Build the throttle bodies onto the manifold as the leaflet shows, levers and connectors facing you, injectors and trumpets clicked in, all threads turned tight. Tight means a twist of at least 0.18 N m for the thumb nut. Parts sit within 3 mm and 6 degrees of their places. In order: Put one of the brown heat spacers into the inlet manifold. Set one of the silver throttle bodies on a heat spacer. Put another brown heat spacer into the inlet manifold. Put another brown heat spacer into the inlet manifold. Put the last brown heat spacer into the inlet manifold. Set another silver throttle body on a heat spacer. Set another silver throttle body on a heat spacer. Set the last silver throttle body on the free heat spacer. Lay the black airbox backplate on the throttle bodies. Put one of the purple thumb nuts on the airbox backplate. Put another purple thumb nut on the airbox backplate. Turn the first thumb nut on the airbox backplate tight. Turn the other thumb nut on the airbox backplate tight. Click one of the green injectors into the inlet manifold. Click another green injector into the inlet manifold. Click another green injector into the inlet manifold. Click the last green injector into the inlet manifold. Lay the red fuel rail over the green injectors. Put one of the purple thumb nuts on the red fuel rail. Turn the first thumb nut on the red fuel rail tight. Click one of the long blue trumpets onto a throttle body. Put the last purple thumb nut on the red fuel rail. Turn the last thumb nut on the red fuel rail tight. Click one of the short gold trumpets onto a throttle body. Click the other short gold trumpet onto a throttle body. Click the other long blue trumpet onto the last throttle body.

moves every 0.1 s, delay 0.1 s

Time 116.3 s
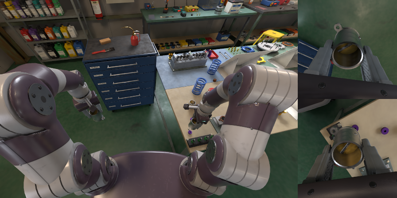C552 R567663326500600500509500600050e554549293 L427635326500600500416500445050e445540274 E500552

B449498487
B455498489
B461498491
B467499493
B474499494
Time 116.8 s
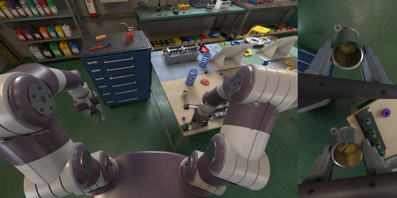C552 R567663326500600500509500600050e554549291 L427635326500600500416500445050e446540273 E500552

B482499495
B489499497
hold
B500495500
B501488500
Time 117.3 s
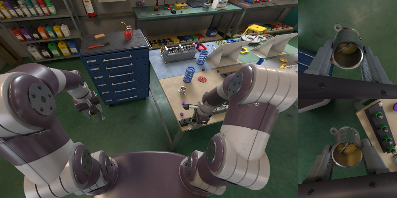C552 R567663326500600500509500600050e554549289 L427635326500600500416500445050e446540271 E500552

B501479500
B501471500
B502463501
B502457501
B502451500
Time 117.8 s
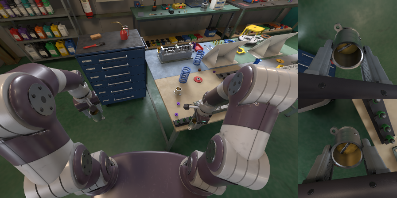C552 R567663326500600500509500600050e553549289 L428635326500600500416500445050e444540271 E500552

B503445500
B503440500
B503435500
B503431500
B503429501
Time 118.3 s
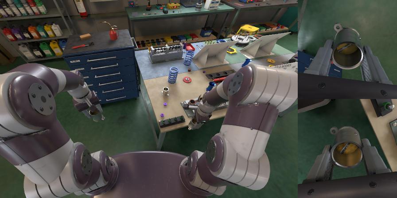C552 R567663326500600500509500600050e555549289 L427636326500600500416500445050e446540271 E500552

B503427501
B503426500
B503427500
B503428500
B503429500
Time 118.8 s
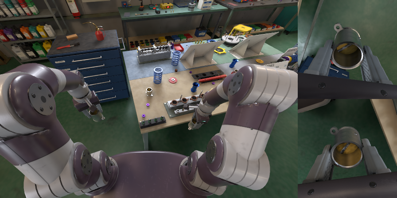C552 R567663326500600500509500600050e550549288 L427635325500600500416500445050e442540271 E500552

B503433500
B503436501
B502441501
B502446500
B502452500
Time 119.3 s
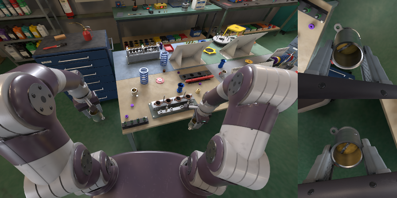C552 R566663326500600500509500600050e551549288 L427635325500600500416500445050e442540270 E500552

B502459500
B502466500
B501474500
B501482500
B500490500
